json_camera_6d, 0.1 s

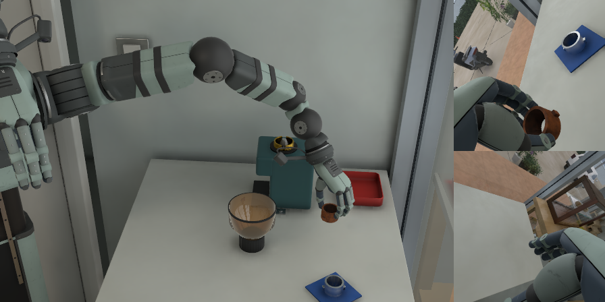R -246 9 763, 1 85 53, 54 44 -72, 81, tips 13 -10 103, 18 89 104, 3 90 105, -11 90 102. L 233 131 1374, 1 84 54, -68 -39 62, 32, tips 13 -16 104, 17 -61 105, 3 -61 106, -10 -55 102. Base. Camera 932, -1 -85 -53
{"right": {"position": [-0.246, 0.009, 0.763], "rotation": [0.844, -0.288, 0.452, 0.536, 0.443, -0.718], "gripper": 0.081, "thumb": [0.013, -0.010, 0.103], "index": [0.018, 0.089, 0.104], "middle": [0.003, 0.090, 0.105], "ring": [-0.011, 0.090, 0.102]}, "left": {"position": [0.233, 0.131, 1.374], "rotation": [-0.731, 0.371, -0.572, -0.682, -0.390, 0.619], "gripper": 0.032, "thumb": [0.013, -0.016, 0.104], "index": [0.017, -0.061, 0.105], "middle": [0.003, -0.061, 0.106], "ring": [-0.010, -0.055, 0.102]}, "base": [0.000, 0.000, 0.000]}

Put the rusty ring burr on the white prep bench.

{"right": {"position": [-0.247, 0.009, 0.763], "rotation": [0.844, -0.288, 0.452, 0.536, 0.444, -0.718], "gripper": 0.081, "thumb": [0.013, -0.010, 0.103], "index": [0.018, 0.089, 0.104], "middle": [0.003, 0.090, 0.105], "ring": [-0.011, 0.090, 0.102]}, "left": {"position": [0.234, 0.167, 1.397], "rotation": [-0.730, 0.372, -0.573, -0.683, -0.385, 0.621], "gripper": 0.018, "thumb": [0.014, -0.030, 0.102], "index": [0.017, -0.052, 0.104], "middle": [0.003, -0.056, 0.104], "ring": [-0.010, -0.055, 0.102]}, "base": [0.000, 0.000, 0.000]}
